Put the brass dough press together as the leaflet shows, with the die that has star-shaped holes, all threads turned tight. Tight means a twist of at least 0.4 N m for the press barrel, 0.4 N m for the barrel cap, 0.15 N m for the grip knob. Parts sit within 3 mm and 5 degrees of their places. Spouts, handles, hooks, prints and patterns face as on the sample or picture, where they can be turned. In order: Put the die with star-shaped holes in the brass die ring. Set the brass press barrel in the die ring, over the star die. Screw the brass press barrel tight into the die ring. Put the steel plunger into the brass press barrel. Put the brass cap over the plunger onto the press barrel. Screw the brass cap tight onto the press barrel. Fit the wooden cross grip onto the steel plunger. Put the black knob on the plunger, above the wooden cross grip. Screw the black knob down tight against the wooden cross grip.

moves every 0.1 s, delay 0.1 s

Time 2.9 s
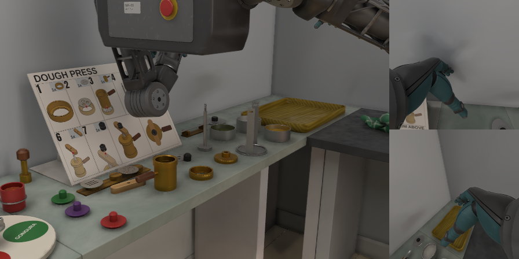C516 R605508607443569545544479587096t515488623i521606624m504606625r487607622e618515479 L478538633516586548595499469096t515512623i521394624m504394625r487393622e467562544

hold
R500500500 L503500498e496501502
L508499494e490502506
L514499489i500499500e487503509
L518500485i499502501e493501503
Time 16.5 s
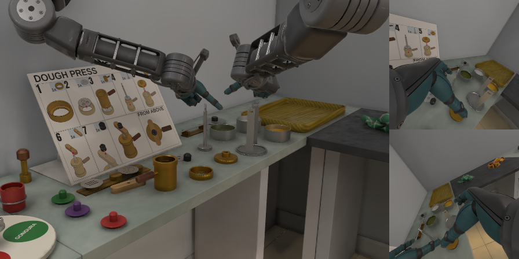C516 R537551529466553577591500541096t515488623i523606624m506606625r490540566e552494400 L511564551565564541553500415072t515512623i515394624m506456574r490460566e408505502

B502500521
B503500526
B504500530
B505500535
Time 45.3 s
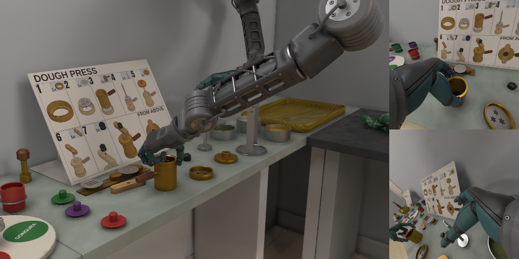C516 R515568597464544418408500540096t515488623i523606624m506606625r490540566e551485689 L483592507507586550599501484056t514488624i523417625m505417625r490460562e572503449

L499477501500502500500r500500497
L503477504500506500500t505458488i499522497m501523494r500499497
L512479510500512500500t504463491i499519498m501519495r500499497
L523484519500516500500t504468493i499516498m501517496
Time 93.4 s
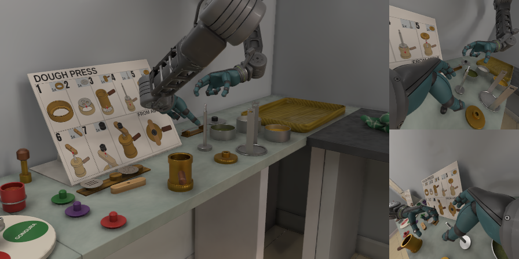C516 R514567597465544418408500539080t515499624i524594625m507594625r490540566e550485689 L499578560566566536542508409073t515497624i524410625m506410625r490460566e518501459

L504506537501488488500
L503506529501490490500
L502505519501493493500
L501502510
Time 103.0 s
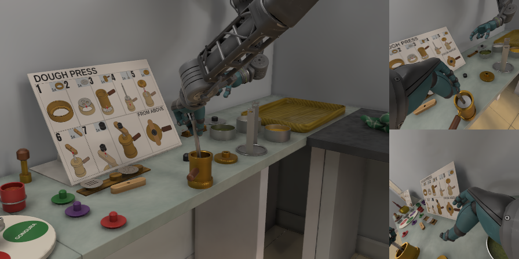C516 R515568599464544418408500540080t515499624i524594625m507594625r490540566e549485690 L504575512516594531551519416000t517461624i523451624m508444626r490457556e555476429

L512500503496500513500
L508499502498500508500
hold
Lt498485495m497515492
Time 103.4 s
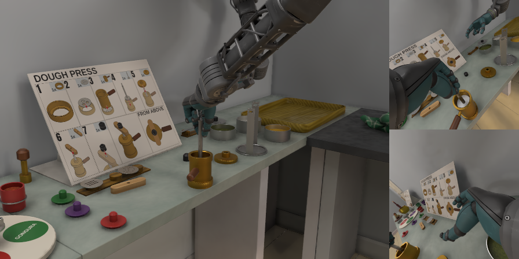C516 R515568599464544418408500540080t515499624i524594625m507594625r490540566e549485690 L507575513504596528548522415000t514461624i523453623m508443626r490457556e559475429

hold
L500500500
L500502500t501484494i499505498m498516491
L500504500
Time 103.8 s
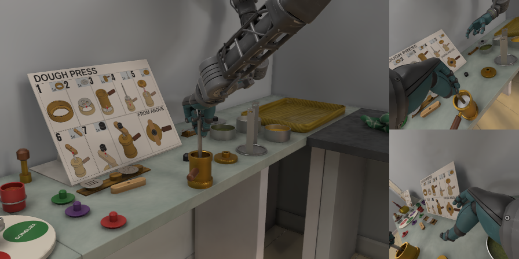C516 R515568599464544418408500540080t515499624i524594625m507594625r490540566e549485690 L507575513505596528548522415000t513461624i523454623m508443626r490457556e559475429

L500506500
L500506500
L500505500
L500505500
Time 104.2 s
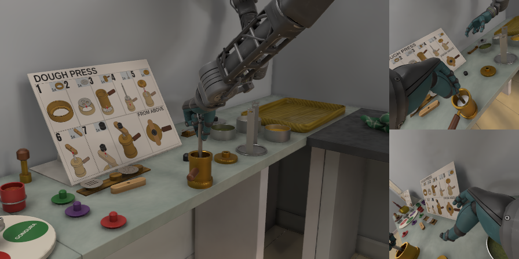C516 R515568599464544418408500540080t515499624i524594625m507594625r490540566e549485690 L507577513505596528548522415000t514462624i523454623m510443626r490457556e559476430

L499505500t502483494
L499505500
L500505500
L500505500t502483494m495517491
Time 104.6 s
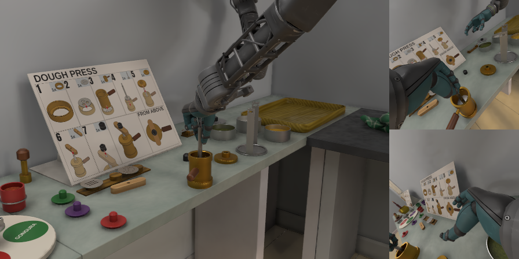C516 R515568599464544418408500540080t515499624i524594625m507594625r490540566e549485690 L507580513505596528548522415000t514462624i523454623m510443626r490457556e559478430

L500505500
L500506499
L500506499
L500505500t503482493m496517490
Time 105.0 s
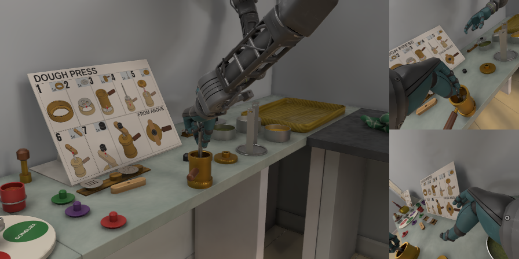C516 R515568599464544418408500540080t515499624i524594625m507594625r490540566e549485690 L507583513505596528548522415000t515462624i523454623m509444626r490457556e559480431

L500505500
L500505500
L500505500t501479492m504508496
L499505500
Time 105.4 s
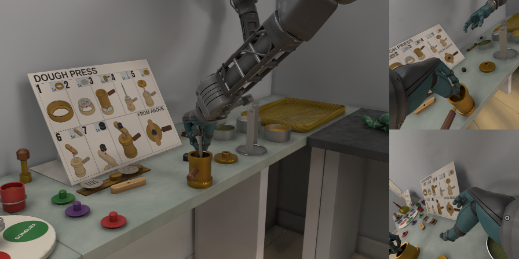C516 R515568599464544418408500540080t515499624i524594625m507594625r490540566e549485690 L507585513505596528548522415000t517460624i524453623m502449624r490457556e559482432

L500506499
L500506499t501481492m500510495e496502501
L500498499i497508497e499498499
hold
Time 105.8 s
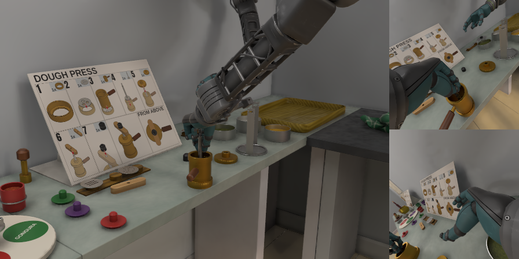C516 R515568599464544418408500540080t515499624i524594625m507594625r490540566e549485690 L507586514505596528548523415000t517458624i524451624m507446626r490457556e558483433

hold
Lm499507496
hold
L501500499
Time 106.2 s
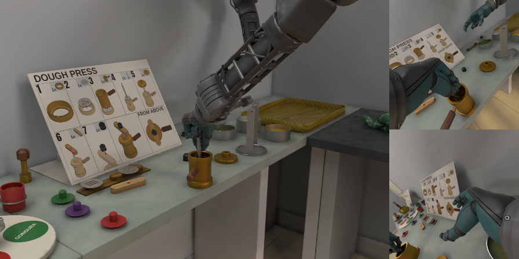C516 R515568599464544418408500540080t515499624i524594625m507594625r490540566e549485690 L507585513505596528548522415000t515456623i524451625m507450624r490457556e559483432

L501501499t502486494i497507497m499505497r500500501
Lt501499498i499496500m499495500r500501504
Lt500515501i500483501m500484501r500502508
Lt500522502i501481501m501480502r500500507
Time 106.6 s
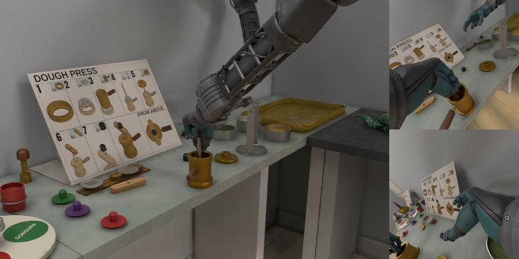C516 R515568599464544418408500540080t515499624i524594625m507594625r490540566e549485690 L507586513505596528548522415000t516459622i524445625m506443624r490459560e559483432

Li500482500m500484501r500501506
hold
Li499496500
hold
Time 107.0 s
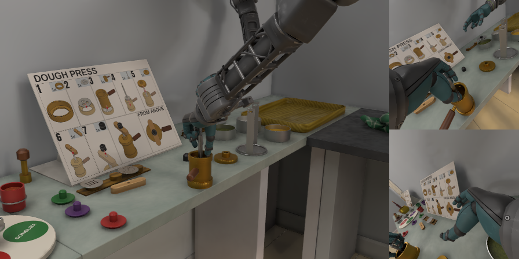C516 R515568599464544418408500540080t515499624i524594625m507594625r490540566e549485690 L507586513505596528548522415035t515478625i524428625m506428625r490459566e559483432

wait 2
L500496500
L500487500
L500478500
L500471500
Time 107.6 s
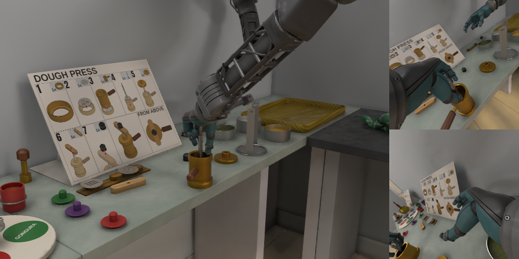C516 R515568599464544418408500540080t515499624i524594625m507594625r490540566e549485690 L507582513504596528548522415036t515479625i524428625m506428625r490460566e559479431

L500468500
L500468500
L501474503499500500500
L504485509497499500500
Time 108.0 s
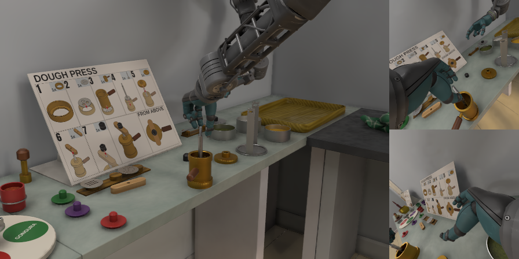C516 R515568599464544418408500540080t515499624i524594625m507594625r490540566e549485690 L507571513504596528548522415036t515479625i524428625m506428625r490460566e561472428

R500500500 L506494515495499500500
L507498519496498500500
L508500520497498501500
L510501520497498500500
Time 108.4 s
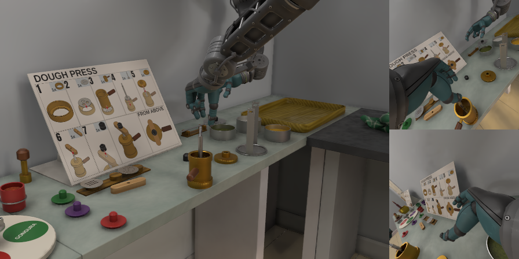C516 R515568598464544418408500540080t515499624i524594625m507594625r490540566e549485690 L509566519504597523550518415036t515479625i524428625m506428625r490460566e559472428

L509502520496499500500
L510503523496498500500
L514507533495498501500e516534517
L518512543494497501500e521545526
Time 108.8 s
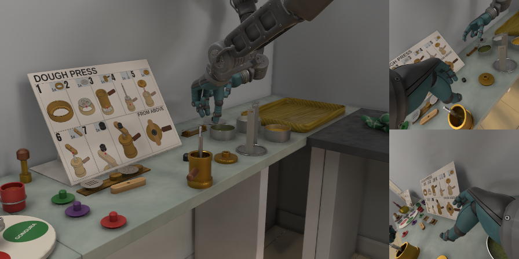C516 R515568598464544418408500540080t515499624i524594625m507594625r490540566e549485690 L514567528503598518552514415036t515479625i523428625m506428625r490460566e564481432

L520517548494497501500e523550534
L519523546494497501500
L519530542493497501500
L517536538493497501500
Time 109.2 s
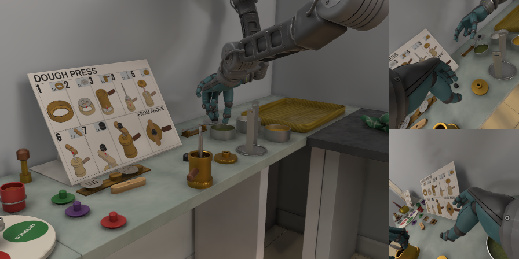C516 R515568598464544418408500540080t515499624i524594625m507594625r490540566e549485690 L520574545502599511555508417036t515479625i523428625m506428625r490460566e570497443

L514541531494498501500
L510542523495498501500
L506535514496498500500
L504525507
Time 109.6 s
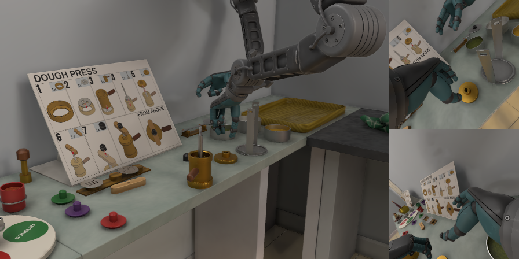C516 R515568598464544418408500540080t515499624i524594625m507594625r490540566e549485690 L526592559500600501558501419036t515479625i523428625m506428625r490460566e577512463

L501513502499500500500
hold
L500500500
hold
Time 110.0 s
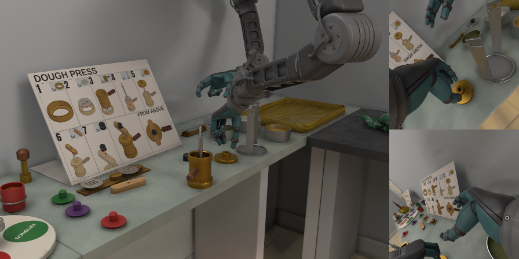C516 R515568598464544418408500540080t515499624i524594625m507594625r490540566e549485690 L527597560500600500559500419036t515479625i523428625m506428625r490460566e577513465

L500501500
L498508501501501501500
L497515502
L497519502501501501500
L499517501
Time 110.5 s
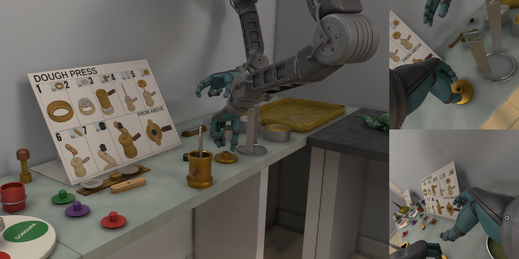C516 R515568598464544418408500540080t515499624i524594625m507594625r490540566e549485690 L526601560499600501558501418036t515479625i523428625m506428625r490460566e576515467

L500510499
hold
L500500500
hold
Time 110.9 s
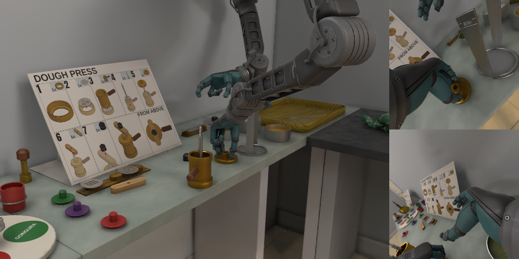C516 R515568598464544418408500540080t515499624i524594625m507594625r490540566e549485690 L526604560499600501557501418036t515479625i523428625m506428625r490460566e575515467

Lt500490499i500507500m500507500
Lt500487499i500512500m500511500
Lt500494500i500511500m500511500
Lt500502500m500505500
Lt500494498i499504498m500501499
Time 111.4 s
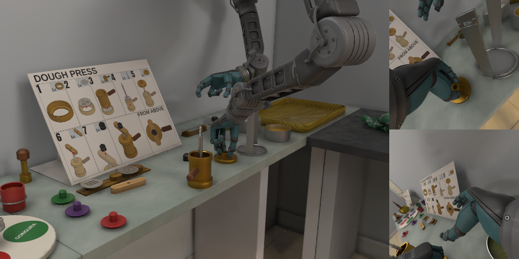C516 R515568598464544418408500540080t515499624i524594625m507594625r490540566e549485690 L526604561499600501557502418020t515472625i524437626m506437626r490460566e575515467

Lt502481494i499506497m500504497r500500498
Lt503471490i498511496m500509496r500500497
Lt503472489i498514495m499511495r500500497
L500498500i498515495m499512495r500500497
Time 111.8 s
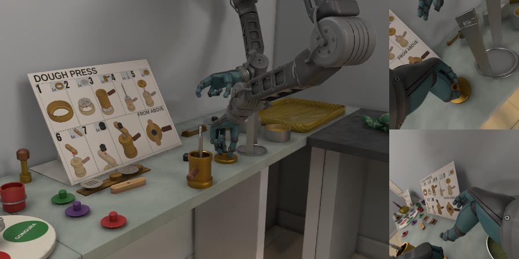C516 R515568598464544418408500540080t515499624i524594625m507594625r490540566e549485690 L526604560499600501557501418017t515469624i524437625m506437625r490460564e575515467

L500492500t503474490r500500497
L500483500500498500500i497516495r500500497
L499470498500491500500r500500497
R500501498 L498460495500483500500
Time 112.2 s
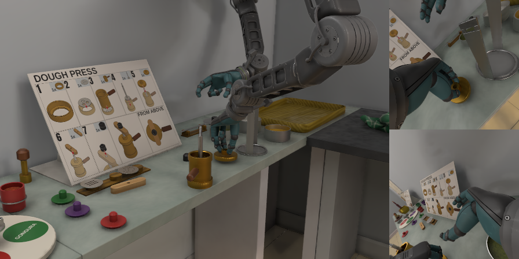C516 R515568598464544418408500540080t515499624i524594625m507594625r490540566e549485690 L526600560499600501559502420016t515468624i525437626m506437625r490459560e579513466

R499503492500497500500 L497454490499476500500r500499497e538486504
R496507483501494500500 L494454485499471500500
R491512471502490500500 L490457480499469500500
R490516461502487499500 L489462476499469500500r500499499
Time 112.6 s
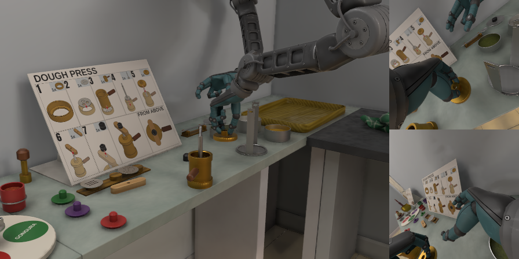C516 R514570594469545416406500535080t515499624i524594625m507594625r490540566e549489687 L523581555500600501584501445016t515468624i525437626m506437625r490459557e594507469

R488517455503485499500 L488467473499469500500
R487518454503485499500 L487471471499468500500
R487519453503484500500 L487476470499468500500
R487520452503484500500 L486480469499468501500e517496520
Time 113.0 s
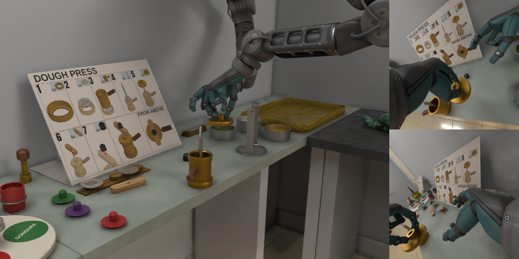C516 R511576577485548414401500517080t515499624i524594625m507594625r490540566e547497682 L519569545500600500598500481016t515468624i525437626m506437625r490458556e603503474

R487520452503484500500 L485484468499469501500e513499522
R487519452503484500500 L485487468499469500500e510502526
R487518453503484500500 L486490469499469500500
R487519453503484500500 L487493471500468500500
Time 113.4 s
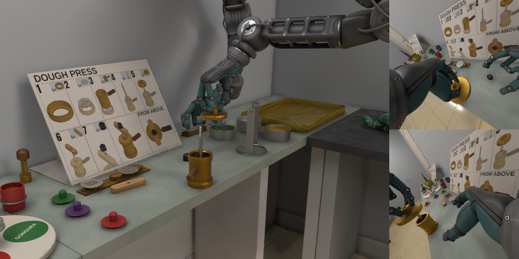C516 R506586555507552415400499491080t515499624i524594625m507594625r490540566e541512668 L513562530501600500595499531016t515468624i525437626m506437625r490458556e610503486

R487519452503484500500 L487495472500468500500
R487519453503484501500 L488497475499469500500
R487518455503485501500 L490499478499469500500
R489517459503487501500 L491501482499470500500e485515527
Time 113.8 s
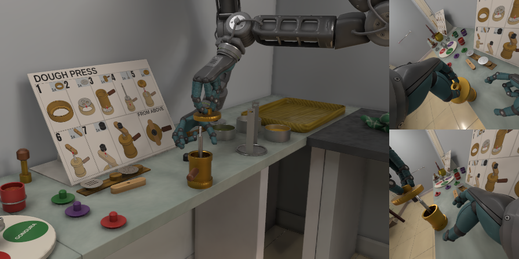C516 R502594535525555420405499469080t515499624i524594625m507594625r490540566e530521652 L508561519501600500572499570016t515468624i525437626m506437625r490458556e609507502

R492514467503490501500 L492501484500473501500e479517508
R494510477502493501500 L492501485499478502500e478517496
R497505490501496500500 L495500491500487501500e486510497
L498500498e494504499
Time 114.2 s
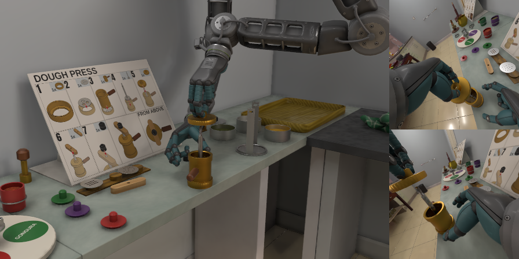C516 R499599522535558426410499457080t515499624i524594625m507594625r490540566e521525643 L504561512499600500543500590016t515468624i525437626m506437625r490458556e602513503

R501500501 Lt504475491i496516494r500499500
hold
L500501500
R500501498 L500506502499500502500
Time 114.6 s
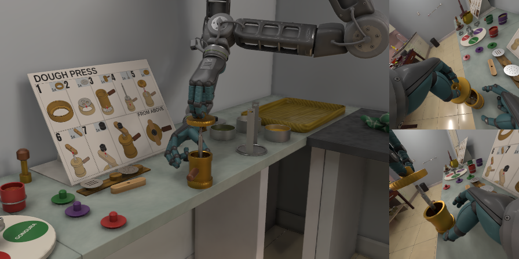C516 R499599523536558427410499456080t515499624i524594625m507594625r490540566e522525643 L504561512499600501541500591016t516469624i523437626m505438625r490457556e602513503

R502503496 L501512503498500503500
R503505492 L501516502
R504507490 L500518501499500501500
R504508489 L499518500
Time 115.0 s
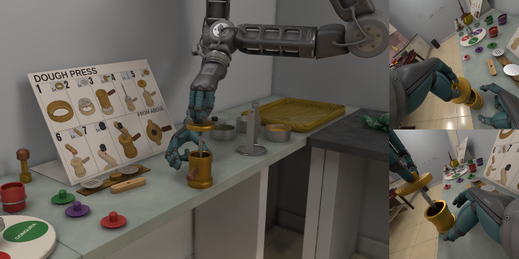C516 R500600520536558426410499456080t515499624i524594625m507594625r490540566e520526640 L504567513496600499541502591017t516469624i523437626m505438625r490457556e602513503

R505508489 L500518500
R504507490 L501520500t502474490
R504506491 L500522500
R504506492 L500521499e495503496
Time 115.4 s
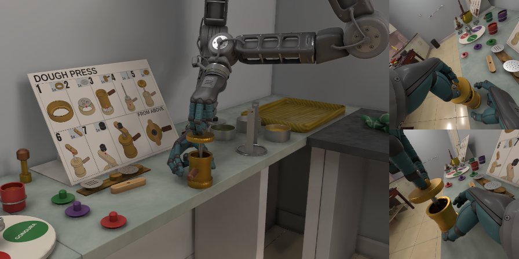C516 R502603516535558426410499456080t515499624i524594625m507594625r490540566e518526635 L504575513496600499541503591017t516469624i523437626m505438625r490457556e601513503

R504506493 L500519500
R504506492 L500513500
R504506493 L500509500
R502505494 L500506500
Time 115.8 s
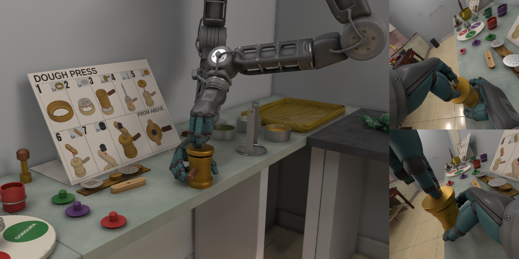C516 R503606513536558426410499456080t515499624i524594625m507594625r490540566e517527632 L504582513496600499541503591016t516469624i523437626m505438625r490457556e599514502

R502504495 L500505500
L500503500t501474490
hold
R500500500
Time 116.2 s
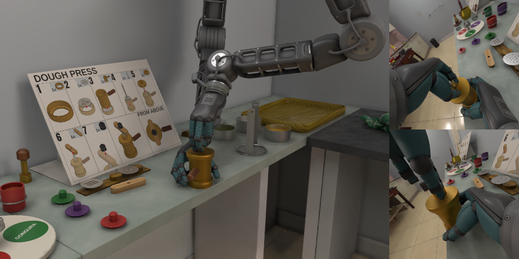C516 R504607511535558426410499456080t515499624i524594625m507594625r490540566e516527629 L504584513496600499541503591016t516469624i523437626m505438625r490457556e599514503

hold
Rt500507500i500493500m500493500
Rt500512500i500488500m500488500 Lt501476491i498515494m501510496
Rt500512500i500489500m500488500 Lt500477492
Rt500501500i500500499m500499500 Lt500478492i498515495m501509496
Rt500507500i499500500m500497499r500500499 L500500500
